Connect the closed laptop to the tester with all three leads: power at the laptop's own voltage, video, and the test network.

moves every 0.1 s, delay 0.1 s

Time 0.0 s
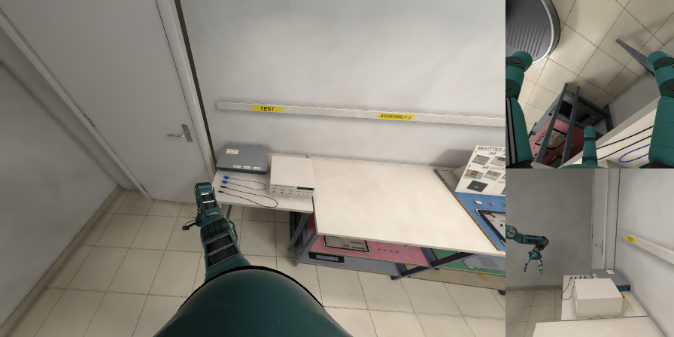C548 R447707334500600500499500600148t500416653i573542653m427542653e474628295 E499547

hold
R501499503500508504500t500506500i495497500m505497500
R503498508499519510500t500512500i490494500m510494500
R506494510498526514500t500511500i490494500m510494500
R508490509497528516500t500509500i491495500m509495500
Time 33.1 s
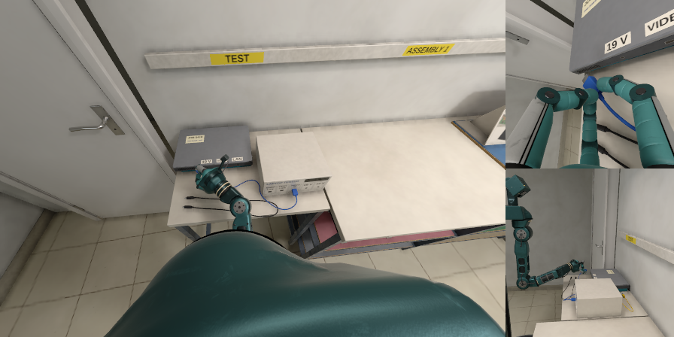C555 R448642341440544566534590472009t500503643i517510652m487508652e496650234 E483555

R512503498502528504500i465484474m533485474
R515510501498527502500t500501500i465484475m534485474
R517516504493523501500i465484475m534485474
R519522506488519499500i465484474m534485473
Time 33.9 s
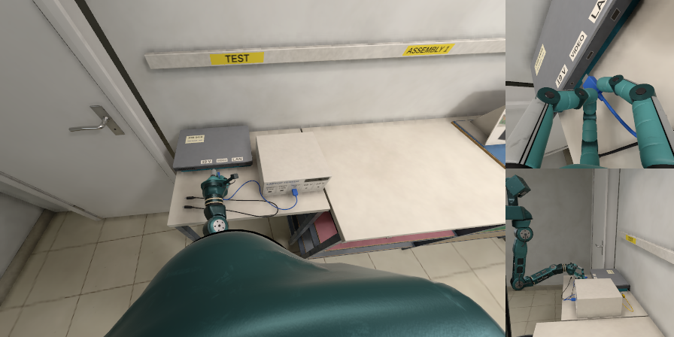C555 R463653343489556582508583445008t500503643i517510652m487507652e502649230 E483555

R506505509495501499500t500500501i465484474m534485473
R502501506i465484474m534485473
R500500503i465484474m534485473
R500499502500500500500i465484474m534485473
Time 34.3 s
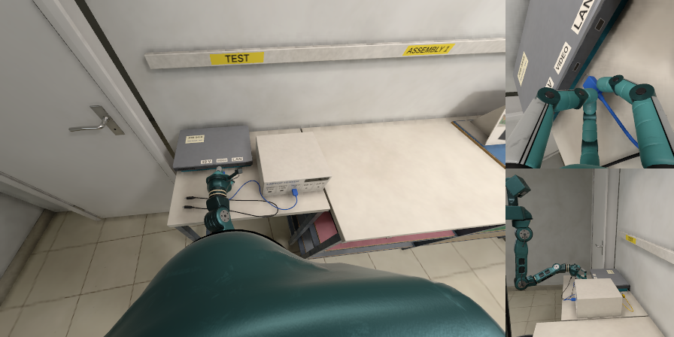C555 R466656347492563577508578437008t500502644i517510652m487507652e499649233 E483555

Ri464484474m534486474
R500500500i465485475m534485474
Ri465485475m534485474
Ri465485474m534485473
R500500502i464484474m534486473
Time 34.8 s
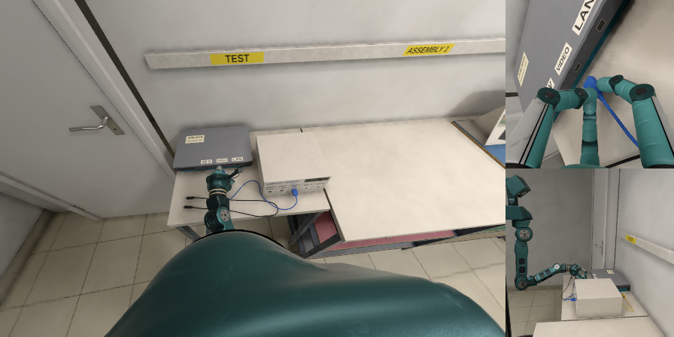C555 R466655347492563577507578437008t500502644i517510652m487507652e499649234 E483555

R499500505500499500500i465485474m534486473
R499500508i465485474m534486473
R499501508501499500500i465485474m534486473
R499501508i465485474m534486473
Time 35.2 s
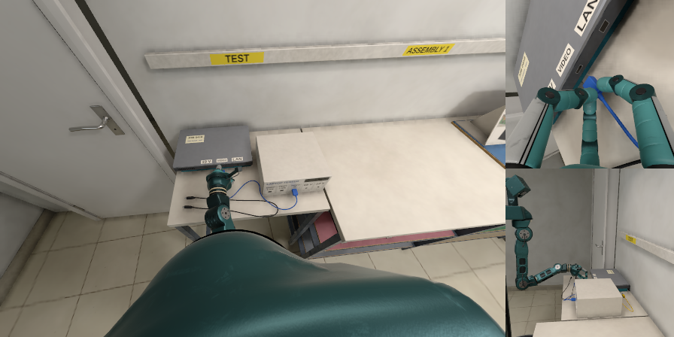C555 R466656349491563577508578438008t500502644i517510652m487507652e498650236 E483555

R499500507i465485474m534486473
R499499506i465485474m534486473
R499500506i465485474m534486473
R499500505t500499500i465485474m534486473
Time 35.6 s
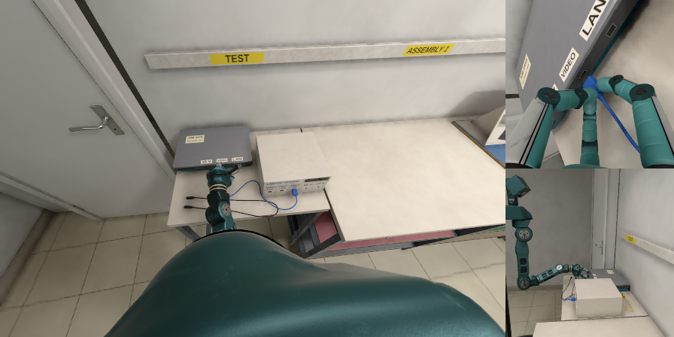C555 R465656352491562578508578438008t500502644i517510652m487507652e497650238 E483555

R500500504i465485474m534486473
R500500503i465485475m534486474
R500500503i465485475m534486474
R500500503t500500501i465485475m534486474
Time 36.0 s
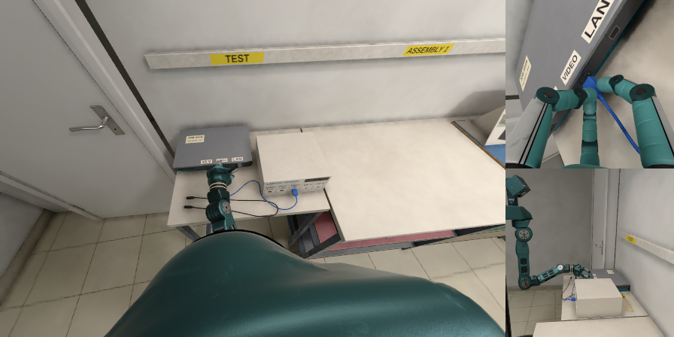C555 R465656354491563578508578438007t500502643i517510652m487507651e497650239 E483555

Ri465485475m534486474
Ri465485475m534486474
Rt500499501i465485475m534486474
Ri465485475m534486474
R499501504i465485475m534486474
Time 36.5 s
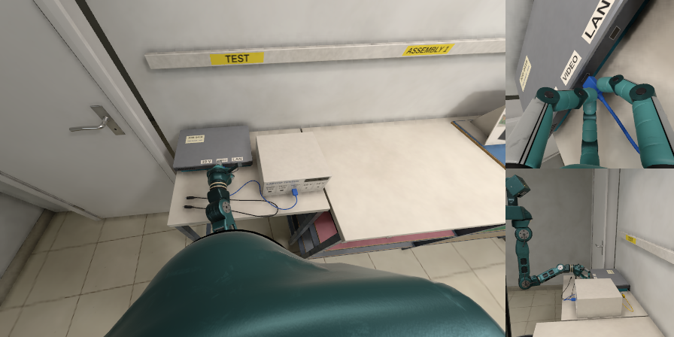C555 R465656354491563577508578438007t500502644i517510652m487507651e496650240 E483555

R499501505i465485475m534486474
R499501507i465485475m534486474
R499501508i465485475m534486474
R499501509i465485475m534486474
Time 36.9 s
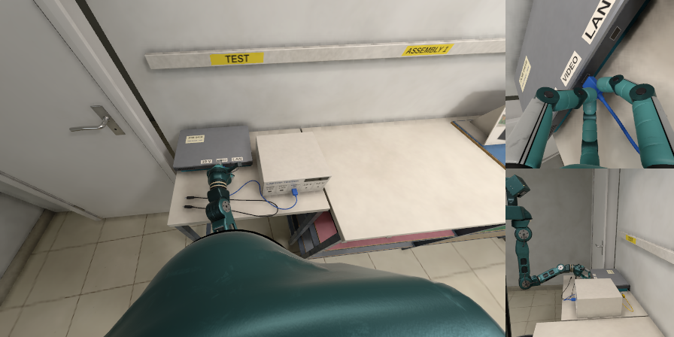C555 R465656355491563577508578438007t500501644i517510652m487507651e496650241 E483555

R499501510i465485475m534486474
R499501510i465485475m534486474
Rt500506495i468482477m530483477
hold
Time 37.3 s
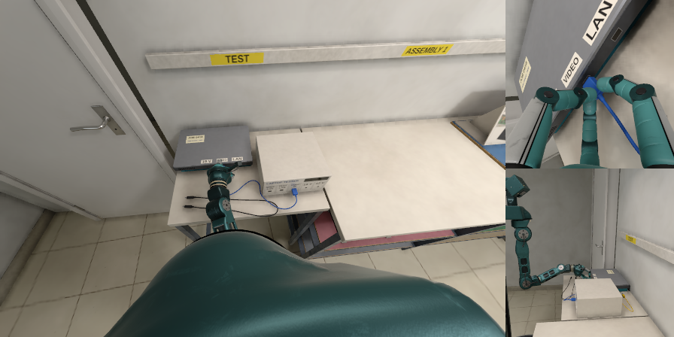C555 R465656356491563577508578438007t500501644i517510652m487507651e496650242 E483555

hold
hold
Rt500505497
R498501510
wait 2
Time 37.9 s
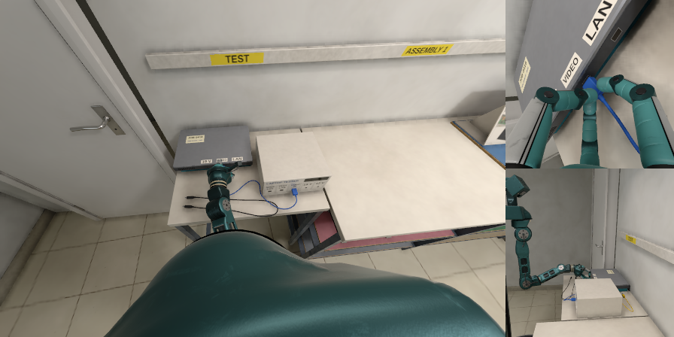C555 R465656356491563577508578438008t500502643i517510652m487507651e496650242 E483555

R499501507
hold
hold
R499500505t500501499i473484482m525485482
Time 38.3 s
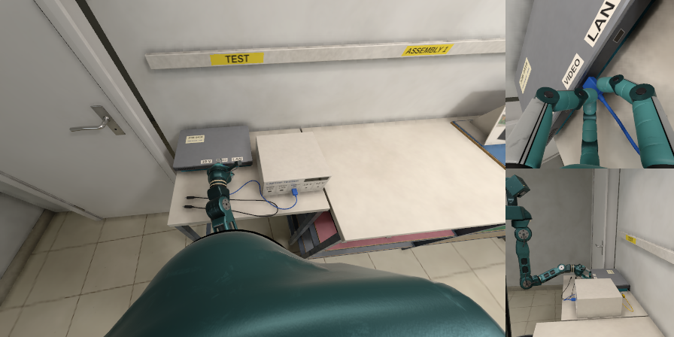C555 R465656357491563577508578438008t500502643i517510652m487507651e495650243 E483555

R500500502t500499501i477487486m522487486
R500500500t500497502i479488488m519489488
R500500498t500496503i481489490m517490490
Ri483490491m515491491
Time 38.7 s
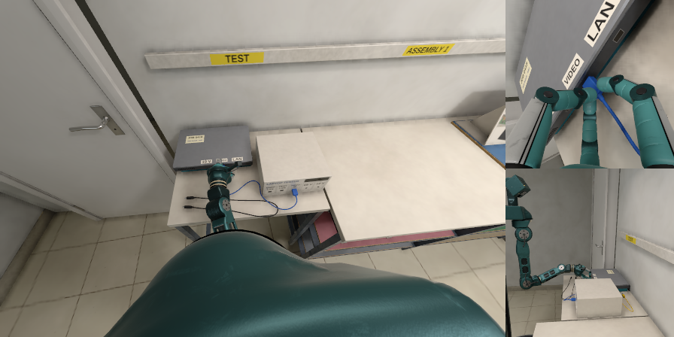C555 R465656355491563577508578438007t500501644i517510652m487508652e496650241 E483555

Rt500496503i484491492m515492492
Rt500497502m514492492
Rt500497501i485491492
Ri485492493m513492493
hold
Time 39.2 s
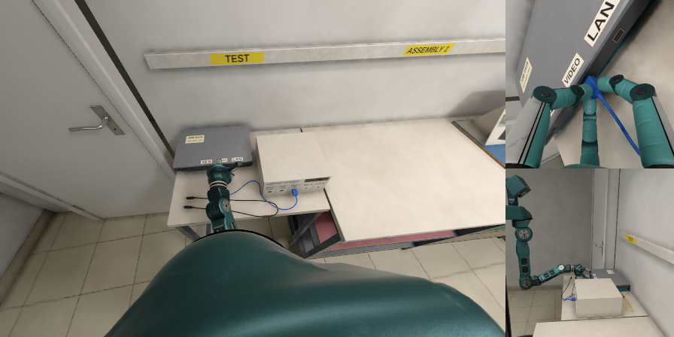C555 R465656355491562578508578438011t500495647i517510653m487508652e496650240 E483555

Rt500499501i486492493m513493493
hold
hold
Rm512493493
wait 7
R500500500
R500500501t500497501i489494495m509495495
Rt500490503i495497498m502499498
R500500499t500485504i501501500m495503500
R500499498t500487503i502501500m494503500
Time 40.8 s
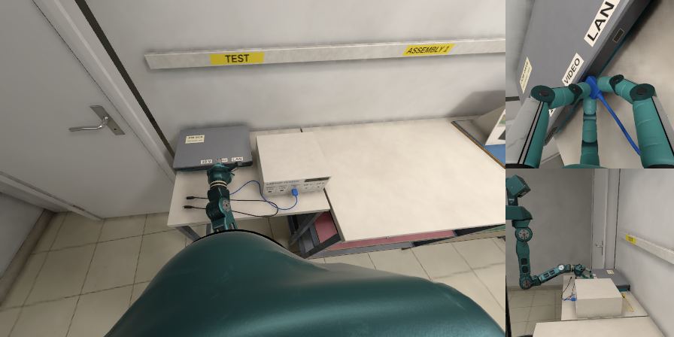C555 R465656355491562578508578438014t500490649i518510653m486508652e496650241 E483555

R500499496m494503501
R500496493i501501499
R501493490m499501500
R501492488
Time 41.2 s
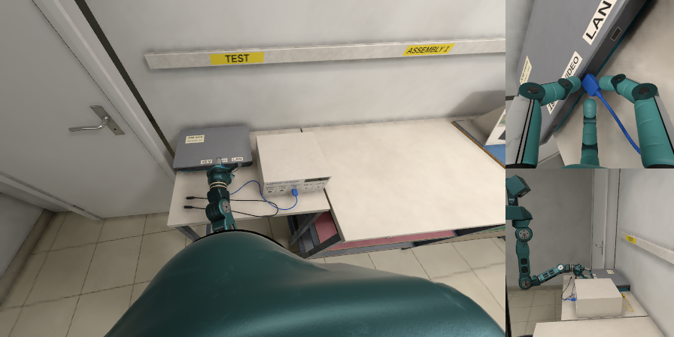C555 R465655353491562578508578438029t500478652i520511653m480512653e497650239 E483555

R501491487
R501491488
R501493490
R501496495
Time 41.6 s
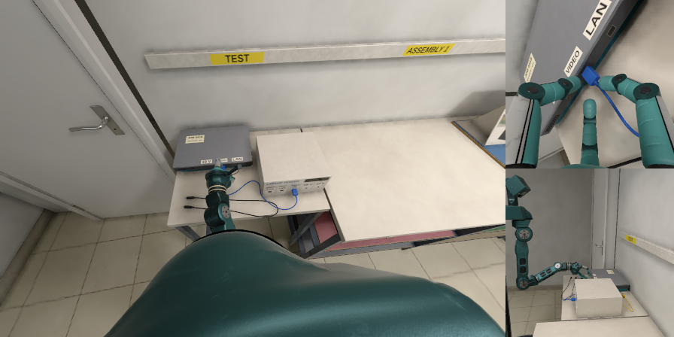C555 R465652348491562578508578438029t500478652i520511652m480512652e498650235 E483555

hold
R500500500
hold
R501498502501501499500t500502500i499499500m502499500
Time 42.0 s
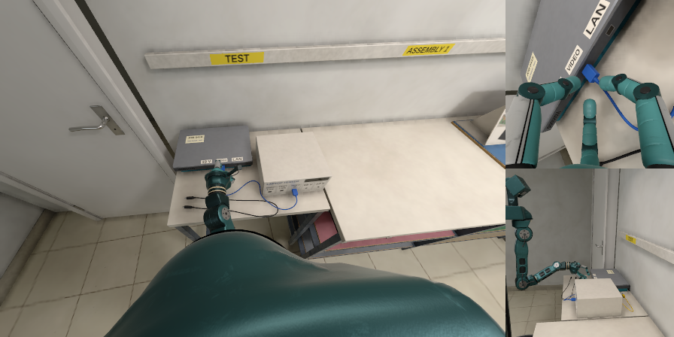C555 R466650347491562578508578438029t500478652i520511652m480512652e499649234 E483555

R509490515508504493500t500502499i498499499m502499499
R516482530515507486500t500506498i494496498m507496497
R517478538518506483500t500499500i501500500m499500500
R514478539517503482500t500502499i498499499m503498499
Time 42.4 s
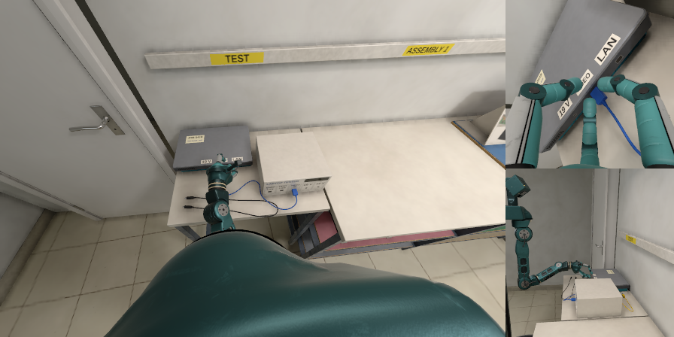C555 R470645356504551586516585449021t500481651i517510651m484509651e497650238 E483555

R510482534513500484500t500498501i501501502m498501502
R506486528510498487500t500502500i498499500m502499500
R505487525509497489500t500505499i494496498m506497498
R508490529507495487500t500499501i500500501m499500501
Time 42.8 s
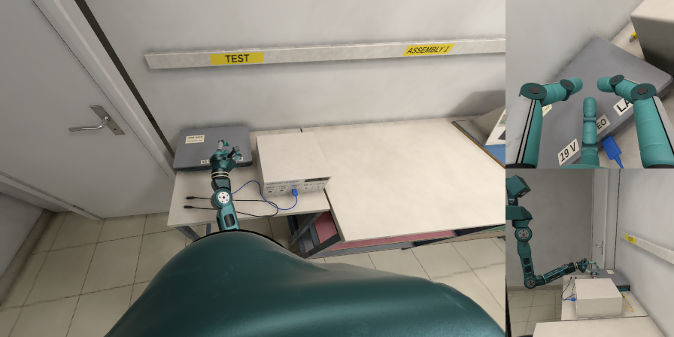C555 R475636371513530594537587467019t500482651i516509651m485509651e493649250 E483555

R512494539504492482500i502501501
R516498543501491479500
R519503538496492479500
R521507532492494480500
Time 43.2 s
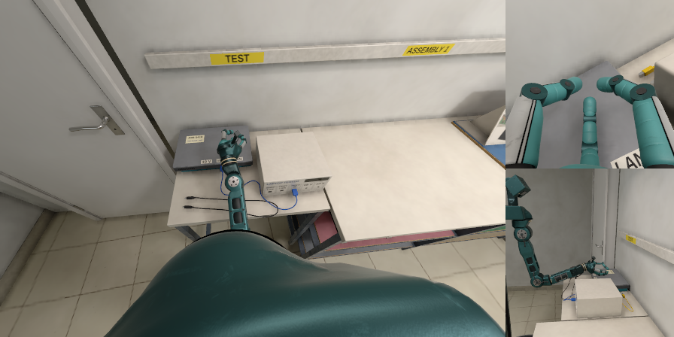C555 R480635386510525596560575475023t500480653i517510652m483510653e493648260 E483555

R521507531490497480500
R521506532487500478500
R519506532483503478500
R516506530479506481500
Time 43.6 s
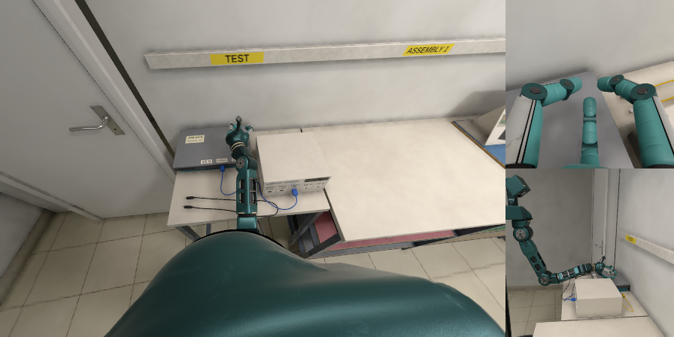C555 R490639402519540590582543464024t500480653i518510652m483510653e495641280 E483555

R512506525476509487500
R510505519473513492500
R508503511471516496500
R507499502471518500500
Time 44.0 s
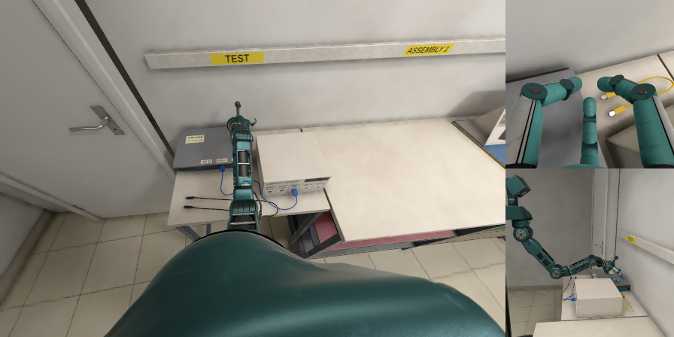C555 R495642409537563569580516442024t500480653i518510652m483510653e492631294 E483555

R506496493473519502500
R505492487475519503500
R503490485480517503500
R502491488486513502500
